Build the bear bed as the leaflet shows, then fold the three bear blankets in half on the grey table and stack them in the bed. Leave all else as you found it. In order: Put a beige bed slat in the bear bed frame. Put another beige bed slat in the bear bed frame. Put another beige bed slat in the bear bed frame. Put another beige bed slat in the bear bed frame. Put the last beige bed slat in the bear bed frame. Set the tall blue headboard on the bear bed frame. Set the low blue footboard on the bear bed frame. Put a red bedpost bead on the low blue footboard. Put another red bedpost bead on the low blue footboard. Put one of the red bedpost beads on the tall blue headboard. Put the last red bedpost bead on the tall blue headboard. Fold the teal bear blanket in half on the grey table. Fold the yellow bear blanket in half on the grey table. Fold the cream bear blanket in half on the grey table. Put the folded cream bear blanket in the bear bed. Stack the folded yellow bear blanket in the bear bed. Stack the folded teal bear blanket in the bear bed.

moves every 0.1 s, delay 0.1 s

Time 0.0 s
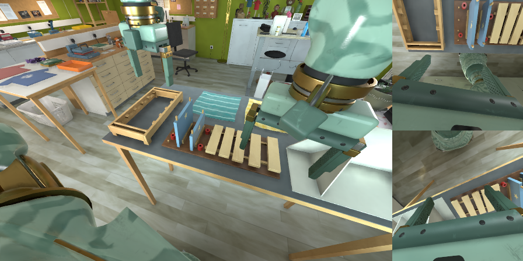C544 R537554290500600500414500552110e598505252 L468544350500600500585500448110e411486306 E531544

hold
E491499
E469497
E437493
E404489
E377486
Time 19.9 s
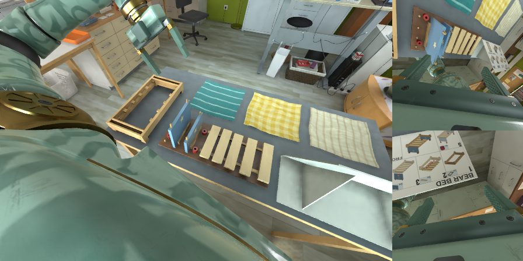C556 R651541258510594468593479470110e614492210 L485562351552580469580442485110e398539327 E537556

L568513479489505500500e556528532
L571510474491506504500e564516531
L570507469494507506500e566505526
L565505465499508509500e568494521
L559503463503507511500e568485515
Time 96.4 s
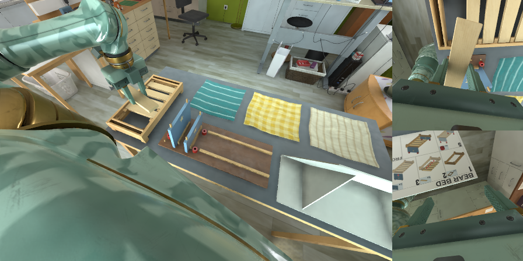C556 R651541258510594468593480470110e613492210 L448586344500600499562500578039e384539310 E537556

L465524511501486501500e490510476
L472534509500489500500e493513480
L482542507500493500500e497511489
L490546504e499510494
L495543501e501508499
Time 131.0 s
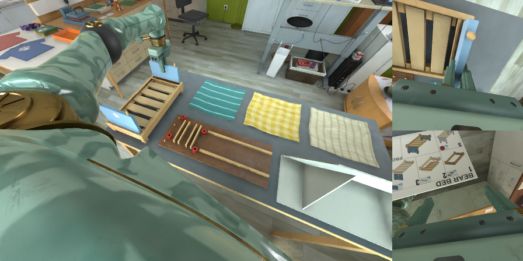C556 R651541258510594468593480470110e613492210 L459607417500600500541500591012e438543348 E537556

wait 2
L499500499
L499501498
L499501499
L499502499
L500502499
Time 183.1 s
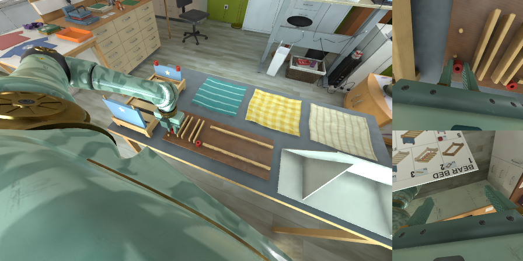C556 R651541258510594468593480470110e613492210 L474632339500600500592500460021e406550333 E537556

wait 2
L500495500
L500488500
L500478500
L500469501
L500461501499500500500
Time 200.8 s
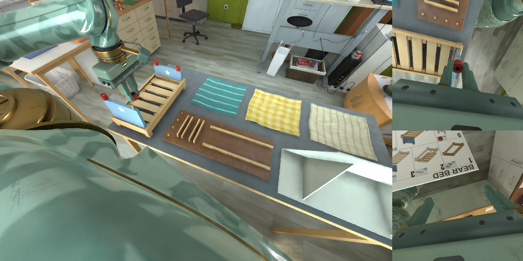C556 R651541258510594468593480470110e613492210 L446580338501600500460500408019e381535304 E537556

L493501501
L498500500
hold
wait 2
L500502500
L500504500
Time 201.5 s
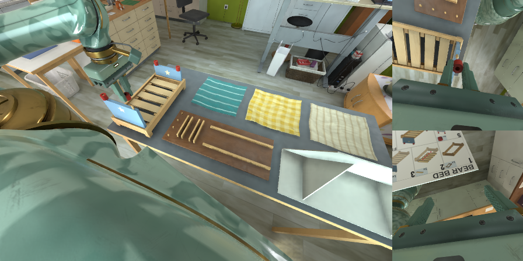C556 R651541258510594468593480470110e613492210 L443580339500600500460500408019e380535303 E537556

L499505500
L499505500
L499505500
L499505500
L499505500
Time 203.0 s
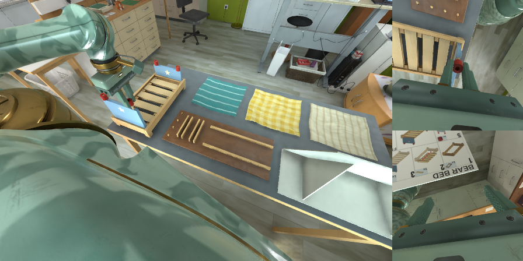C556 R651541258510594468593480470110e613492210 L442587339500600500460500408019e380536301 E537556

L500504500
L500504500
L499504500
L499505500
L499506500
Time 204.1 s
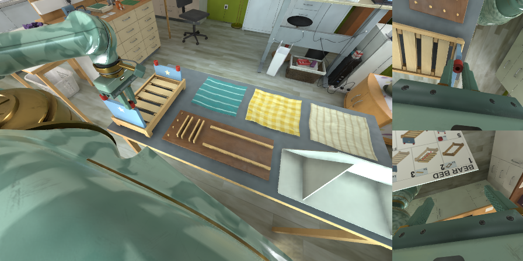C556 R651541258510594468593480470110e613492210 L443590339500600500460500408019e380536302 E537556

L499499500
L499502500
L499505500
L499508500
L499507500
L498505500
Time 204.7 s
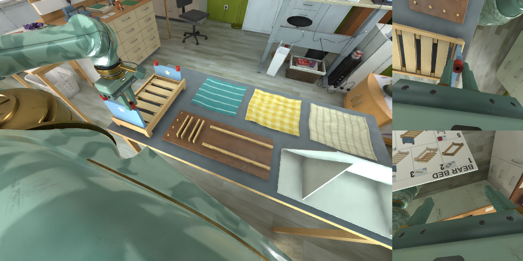C556 R651541258510594468593480470110e613492211 L443591339501600500460500408019e380536302 E537556

L498505500
L499506500
L499506500
L498506501
L498506501
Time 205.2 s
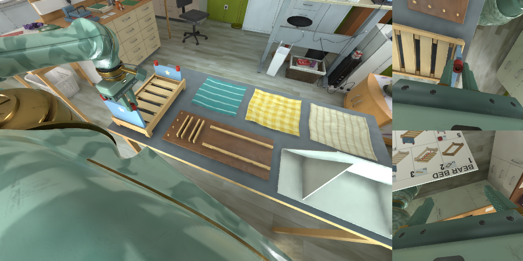C556 R651541258510594468593480470110e613492211 L443592339501600500460500408019e380536302 E537556

L498507501
L498508500
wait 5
L498506501
L498503501
L498501501
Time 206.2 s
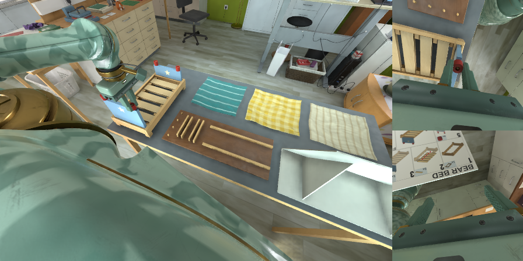C556 R651541258510594468593480470110e613492211 L443592339500600500460500408019e380536302 E537556

L498499500
L498498500
hold
hold
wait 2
R498500500500502500460 L500500500500500500526
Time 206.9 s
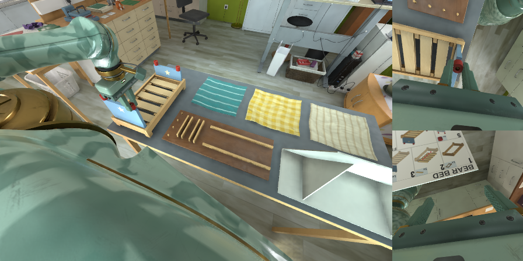C556 R651541258510594468593480470110e613492210 L443592339501600500460500408019e380536301 E537556

R495501500501504499460
R490503501502508498460e506507493 L500496500
R487504500502512498500e508511491 L499491499
R484505500503514498460e508511491 L500483499
R482506501503516497474e506509490 L501477500
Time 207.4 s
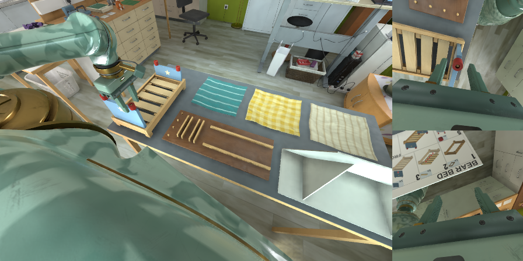C556 R646543258508595470586478454062e616496207 L442588339501600500460500408045e380535301 E537556

R481506501503518497500 L503472500500501500500
R481506501504517497500 L506469500
R481505501504517497500 L515472499500502500500
R482505501503518497500 L523477499500503500500
R482506502503518497500 L529483499500503501500
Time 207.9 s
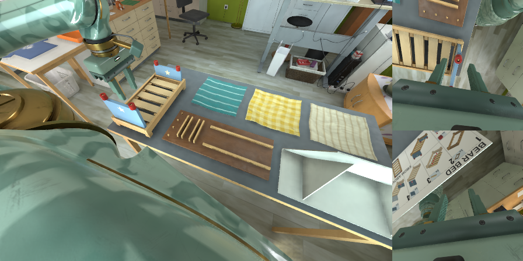C556 R637545259505596474567477429046e618499203 L447575339501600501458501409045e382533306 E537556

R482506502503517497500 L532487500499504501500
R482506502504517498500 L533490499499504500500
R482506501504518498500 L532491499500504500500
R482505501503518498500 L533490499500504500500
R483505501503517498500 L533490499500504500500
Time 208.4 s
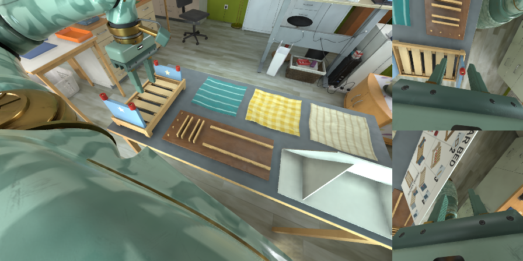C556 R627549259503598479539480410046e620504200 L464568339500600500452500412045e394533324 E537556

R483505502504517497500e502505496 L533490499500504500500e531497526
R483505502504518497500e503507496 L532490499500504499500
R483505501504518498500 L532490498500504499500
R483506501503517499500 L533491498500504500500
R483505501503517499500 L533490499500504500500e533488517
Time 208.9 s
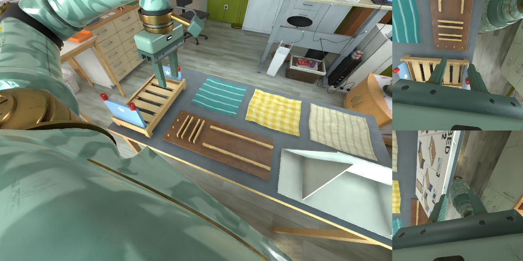C556 R618552261501599485507485401046e622508198 L482563338500600500445500416045e411532338 E537556

R484505502504518499500 L532490500500504500500
R483505501504518498500 L529491499500504499500
R483505501504518498500 L525493498500503499500e524489507
R484504502504518499500 L517494499501502499500e517490504
R484504502504517500500 L510496500e508495502
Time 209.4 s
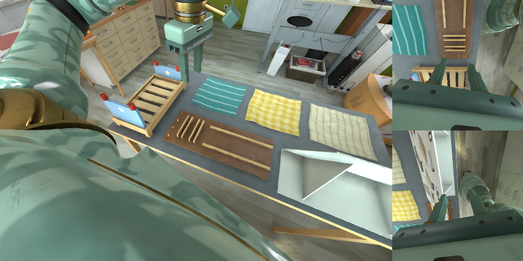C556 R609555261501600492474492404046e624513196 L498559338499600500440500420045e428526345 E537556

R483505501503517500500 L504498500500501500500
R484505501503517499500
R486503501504516499500
R488503501503514500500
R491502501502510500500
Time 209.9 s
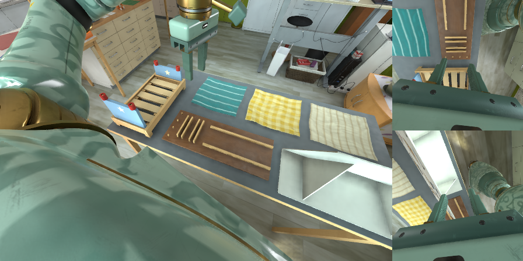C556 R601557262500600499446499416046e625517196 L499558338499600500439500421045e430524346 E537556

R495501501501506500500
R498501500 L500500500
hold
hold
hold
B500501500
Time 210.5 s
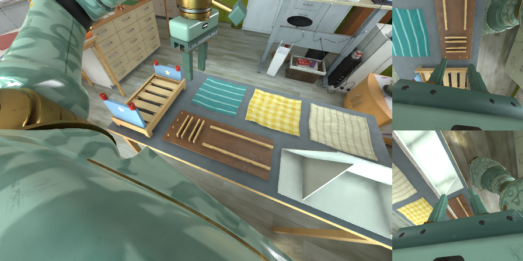C556 R599558262500600500439500420046e625518197 L499558338499600500439500421045e430524346 E537556

B499503500
B497507500
B495512500
B494516500
B493519500
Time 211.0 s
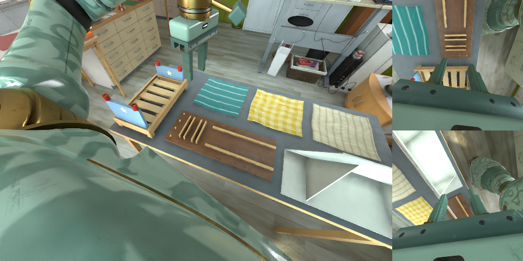C556 R599558262500600500440500420046e626518197 L499558338499600500439500421045e431524346 E537556

B491522500
B490526500
B489529500
B488532500
B486536501
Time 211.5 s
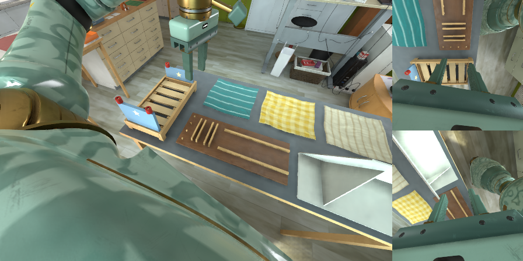C556 R599558262500600500440500420046e627518196 L499558338499600500439500421045e432524345 E537556

B485538501
B484540500
B484542500
B483544500
B482546500
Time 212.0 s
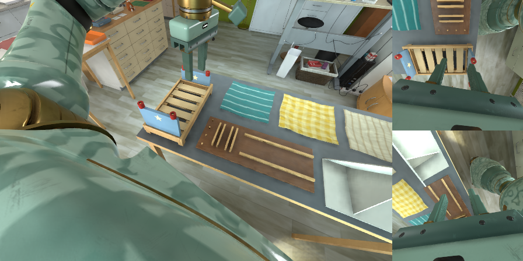C556 R599558262500600500440500420046e625518197 L499558338499600500439500421045e430524346 E537556

B482547500
B482547501
B481548501
B481549500
B482549500
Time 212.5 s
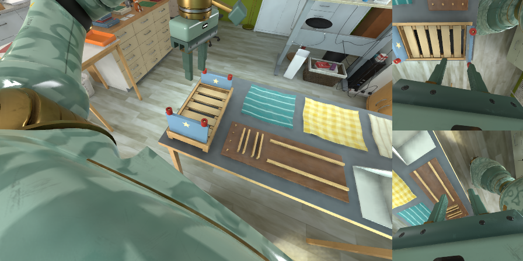C556 R599558262500600500440500420046e628518196 L499558338499600500439500421045e433524345 E537556

B482548500
B481547500
B482546500
B483546501
B483544501
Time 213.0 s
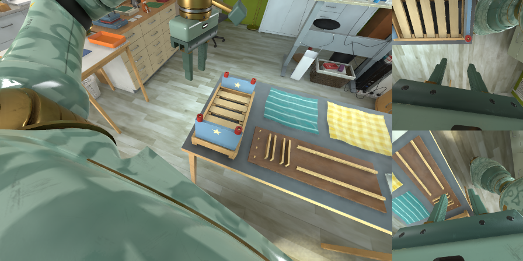C556 R599558262500600500440500420046e628518196 L499558338499600500439500421045e433524345 E537556

B484541500
B485539500
B486536500
B487534500
B488531500
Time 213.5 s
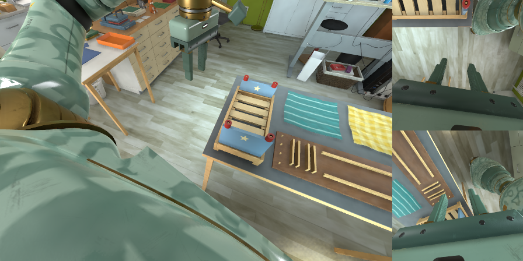C556 R599558262500600500440500420046e627518196 L499558338499600500439500421045e432524345 E537556

B489528500
B490524500
B492521500
B494517500
B495514500
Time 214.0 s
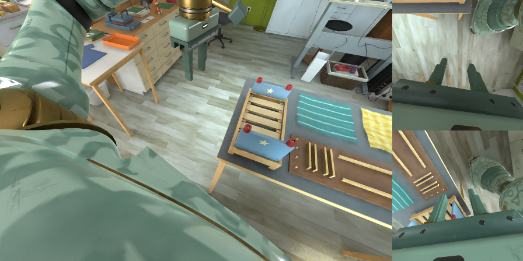C556 R599558262500600500440500420046e626518197 L499558338499600500439500421045e431524346 E537556

B496510501
B498506500
hold
B499503496
B499507490
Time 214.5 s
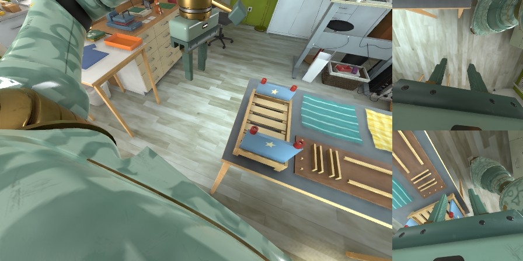C556 R599558262500600500440500420046e625518197 L499558338499600500439500421045e430524346 E537556

B499512482
B499517476
B498522470
B498527464
B498531457
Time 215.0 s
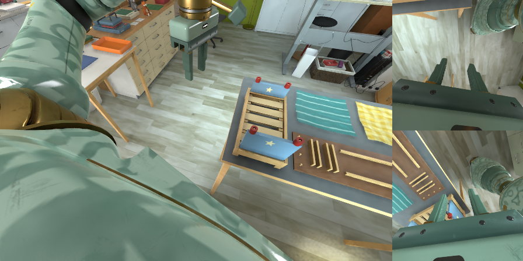C556 R599558262500600500440500420046e627518198 L499558338499600500439500421045e430524344 E537556

B498534452
B498538447
B498542443
B498545438
B498547434
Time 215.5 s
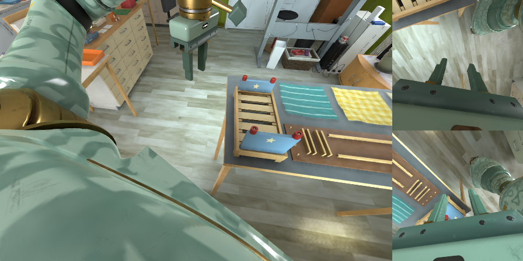C556 R599558262500600500440500420046e628518199 L499558338499600500439500421045e429524343 E537556

B498550431
B498552428
B498554426
B498554425
B498555424
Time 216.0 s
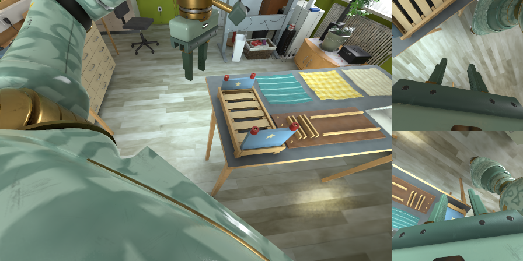C556 R599558262500600500440500420046e629518199 L499558338499600500439500421045e430524343 E537556

B499556422
B499556423
B498556423
B498555424
B498553426
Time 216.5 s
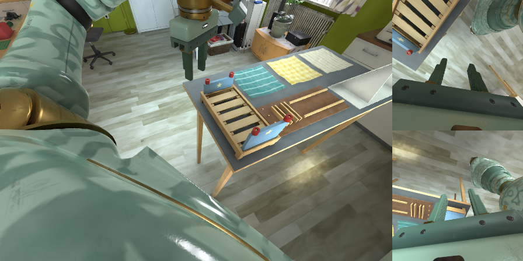C556 R599558262500600500440500420046e629518199 L499558338499600500439500421045e430524342 E537556

B498551429
B498549432
B498547435
B498544439
B498541444
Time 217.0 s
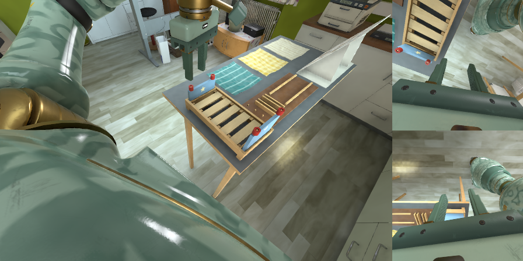C556 R599558262500600500440500420046e628518199 L499558338499600500439500421045e430524343 E537556

B498537449
B498533454
B498529459
B498525465
B498521471
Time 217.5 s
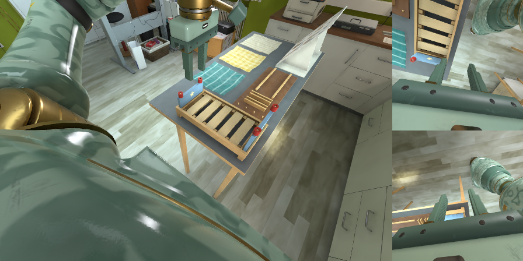C556 R599558262500600500440500420046e627518198 L499558338499600500439500421045e430524344 E537556

B499516478
B499511485
B499506491
B500503497
B500504500
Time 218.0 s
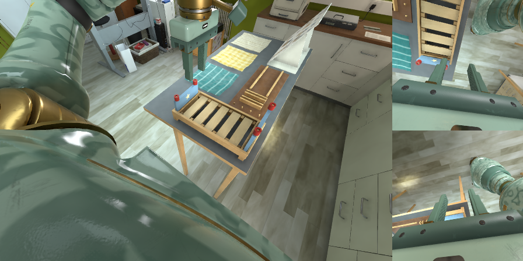C556 R599558262500600500440500420046e625518197 L499558338499600500439500421045e430524346 E537556

B500509500
B500514500
B500520500
B500525500
B500529500
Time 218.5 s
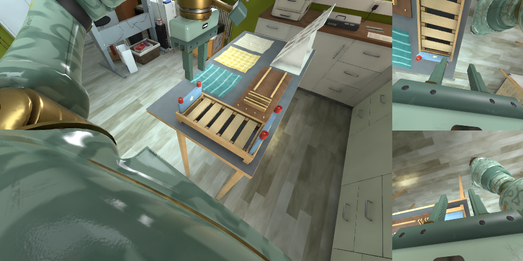C556 R599558262500600500440500420046e626518196 L499558338499600500439500421045e431524345 E537556

B500534500
B500538500
B500542500
B500546501
B500550501
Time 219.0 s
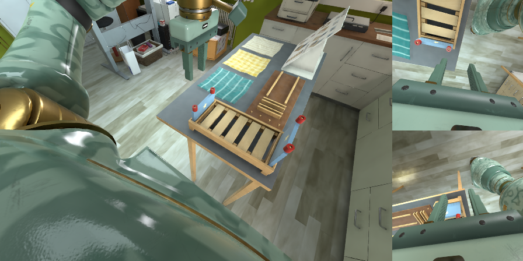C556 R599558262500600500440500420046e625518197 L499558338499600500439500421045e430524346 E537556

B500552500
B500554500
B500556500
B500557500
B500558500
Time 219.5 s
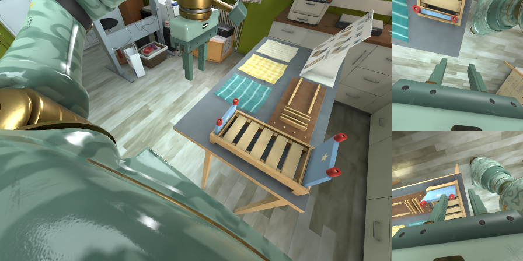C556 R599558262500600500440500420046e625518197 L499558338499600500439500421045e430524346 E537556

B500559500
B500559500
B500558500
B500557501
B500556501
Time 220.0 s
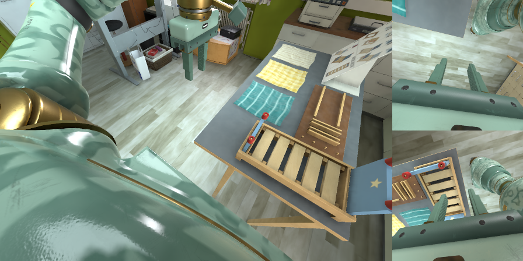C556 R599558262500600500440500420046e628518195 L499558338499600500439500421045e433524344 E537556

B500554500
B500551500
B500548500
B500545500
B500542500
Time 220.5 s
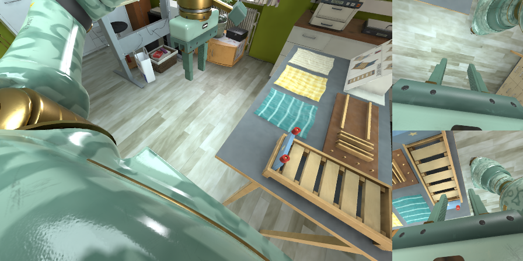C556 R599558262500600500440500420046e627518195 L499558338499600500439500421045e432524344 E537556

B500537500
B500533500
B500528500
B500524500
B500519500
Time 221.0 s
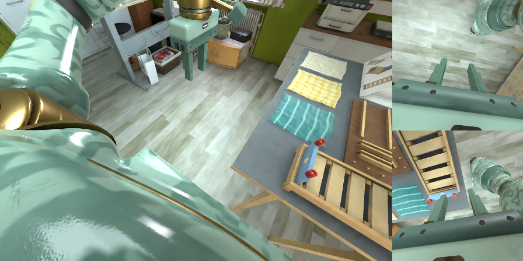C556 R599558262500600500440500420046e626518196 L499558338499600500439500421045e431524345 E537556

B500514500
B500508500
hold
B500503496
B500506490
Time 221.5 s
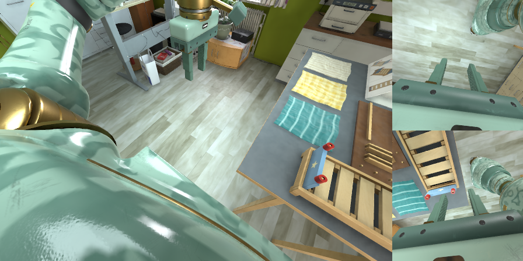C556 R599558262500600500440500420046e625518197 L499558338499600500439500421045e430524346 E537556

B500511483
B500515476
B501519469
B501523463
B501527457
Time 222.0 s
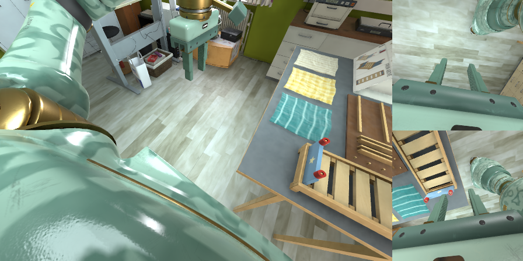C556 R599558262500600500440500420046e626518198 L499558338499600500439500421045e430524344 E537556

B501531451
B502534445
B502537440
B502540435
B503543431
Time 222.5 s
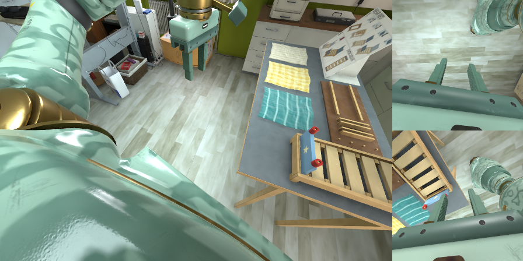C556 R599558262500600500440500420046e628518199 L499558338499600500439500421045e429524343 E537556

B503545427
B503547424
B503549421
B504550419
B504551417
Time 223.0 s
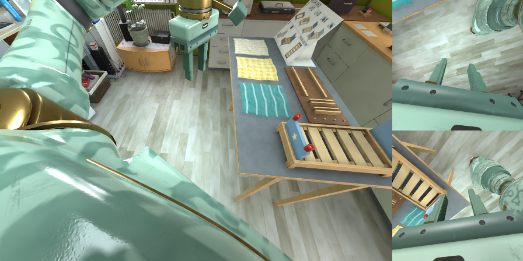C556 R599558262500600500440500420046e628518199 L499558338499600500439500421045e429524342 E537556

B504552416
B504552416
B504553415
B504552416
B504551417
